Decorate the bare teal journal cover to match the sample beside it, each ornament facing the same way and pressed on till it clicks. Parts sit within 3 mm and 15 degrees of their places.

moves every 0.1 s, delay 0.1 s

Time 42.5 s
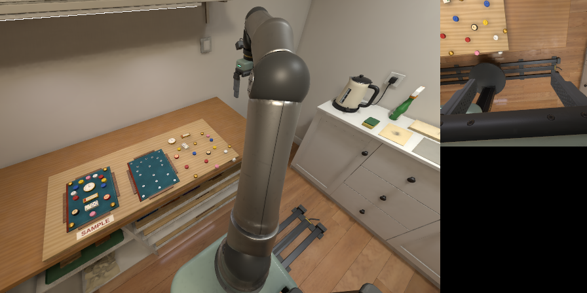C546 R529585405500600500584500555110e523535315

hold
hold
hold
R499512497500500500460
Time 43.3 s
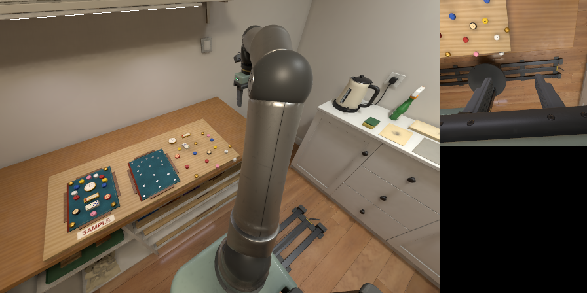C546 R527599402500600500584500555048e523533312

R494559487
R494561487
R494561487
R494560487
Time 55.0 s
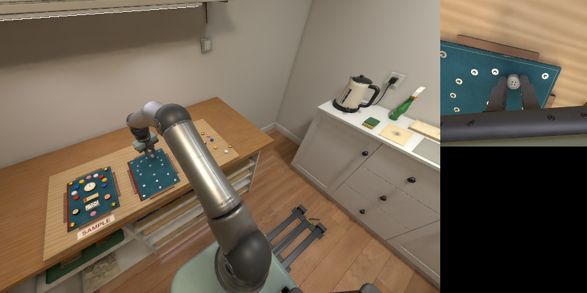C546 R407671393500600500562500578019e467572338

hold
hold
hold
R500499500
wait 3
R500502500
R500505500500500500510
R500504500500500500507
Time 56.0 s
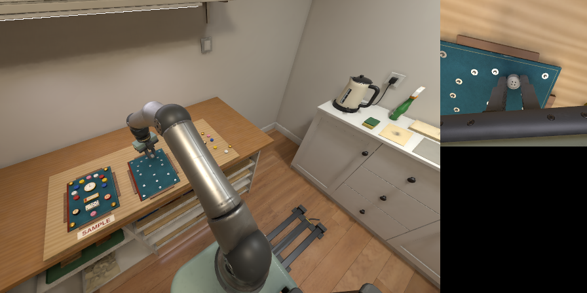C546 R407672393500600500562500578019e467572338

hold
hold
R500498500
R500487500
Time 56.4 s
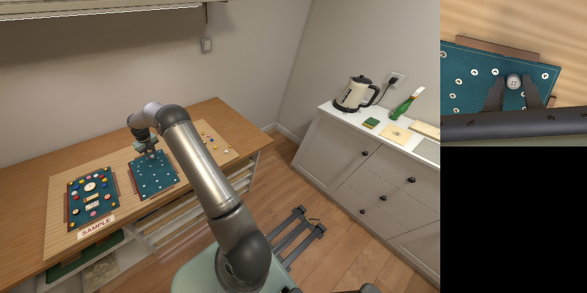C546 R407672393500600500562500578026e467573339

R501477501500500500533
R506479509
R513486520
R522491534500499500500
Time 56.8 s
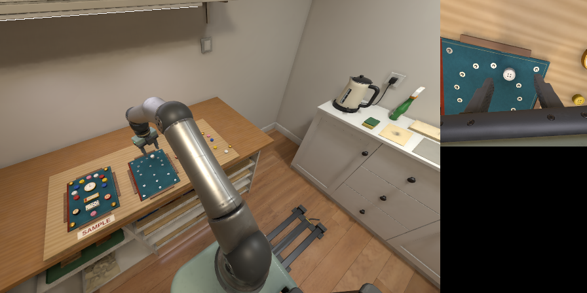C546 R409664396500600500562500578059e469570338

R529494545
R532497549
R530500547500499500500
R524503537
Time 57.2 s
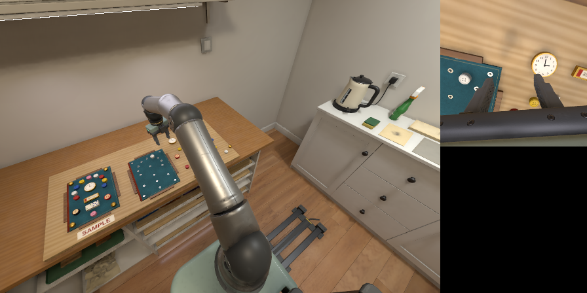C546 R422662415500600500562500579059e474576345

R517506526
R508508513
R502510504
R499507500
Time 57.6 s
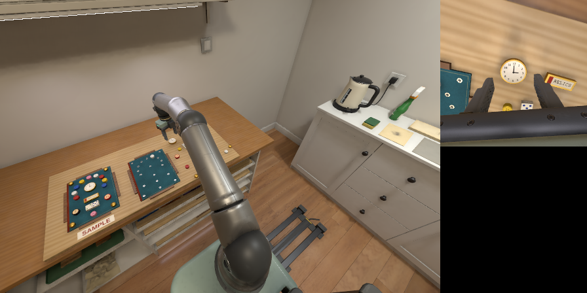C546 R428664425500600500561500579059e476585351

hold
hold
hold
R500511500
R500521500
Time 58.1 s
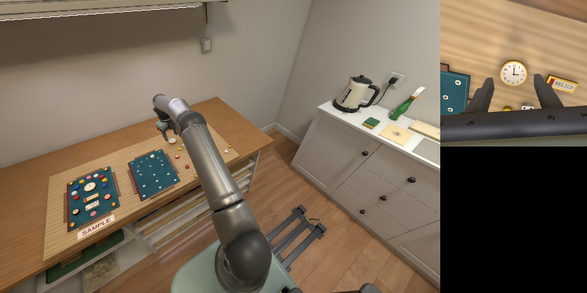C546 R428666425500600500561500579059e476586351

R500519501
R499510500
R499505500
hold
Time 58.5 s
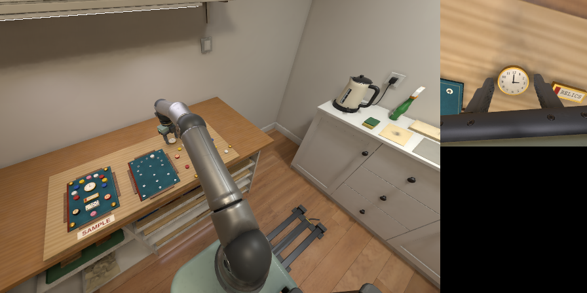C546 R428673425500600500561500579059e476589352

hold
R501499500500500500460
R500500500500500500460
R500500500500500500460
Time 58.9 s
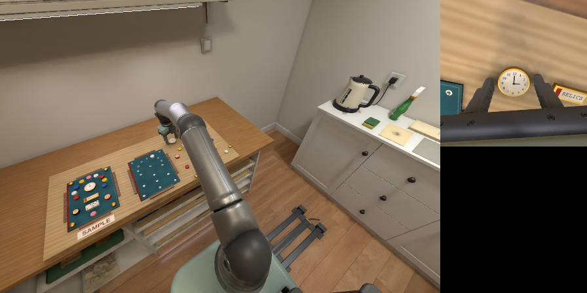C546 R428673425500600500561500579048e476590352

R500500500500500500490
R500500500500500500490
R500500500500500500490
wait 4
R500487500
R499475498
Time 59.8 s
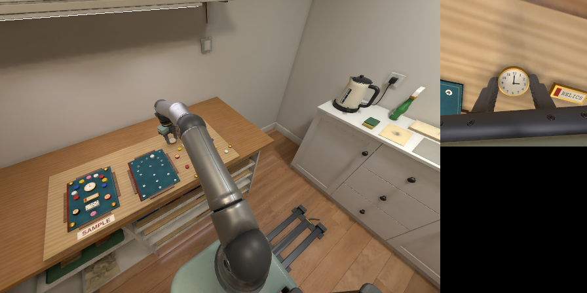C546 R428673425500600500561500579046e476590352

R496477488500501501500
R491488476500502500500
R485493463500504500500
R480495453500505500500
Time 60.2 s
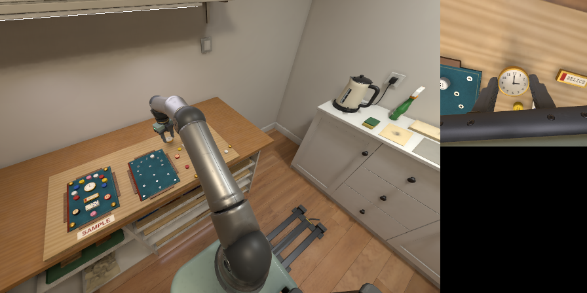C546 R425664418500600501563500578046e476580348

R478497446500505500500e495468476
R478499444499506500500
R479499446499506500500
R479500449500505500500
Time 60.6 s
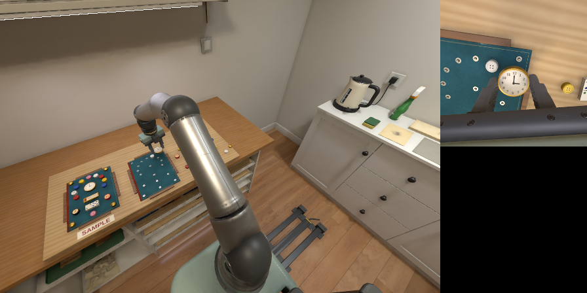C546 R415663394499600500570500572046e473566338

R484502460500504500500
R489503471499503500500
R494505485
R498506496
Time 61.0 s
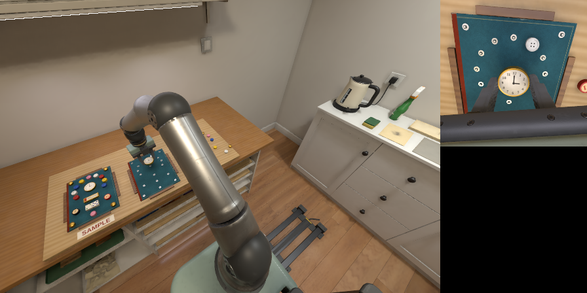C546 R409664378499600500573500568046e470559329

R500505500
hold
hold
hold
R499507501500500499500
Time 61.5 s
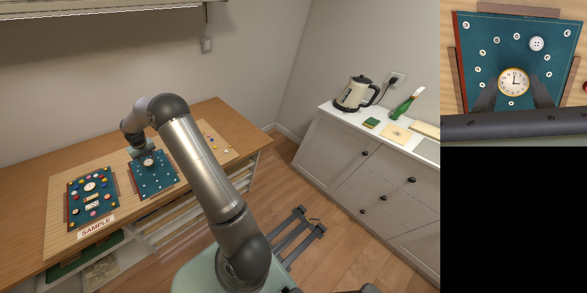C546 R408666378499600500573500568046e469560329

R499514501
R499514501
R500509500500500500510
R500505500500500500507
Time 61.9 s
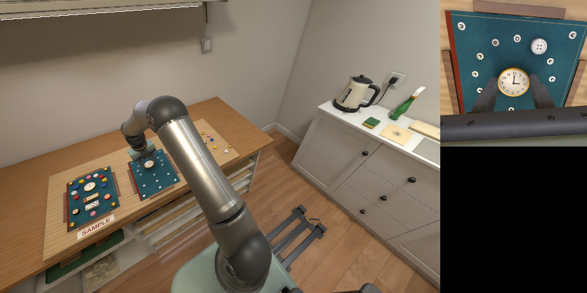C546 R408670378500600500573500568046e467562331

hold
hold
R500499501
R500495501
